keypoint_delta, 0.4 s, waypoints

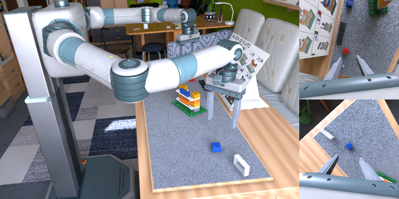R 231 512 779, -1 100 1, -75 -1 67, 84. L 190 501 1392, 0 100 0, -88 0 -47, 59. Base. Camera 630, -3 47 88, 100 6 0

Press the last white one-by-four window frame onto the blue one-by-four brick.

R547530365455498469550500530 L500500500 B500500500
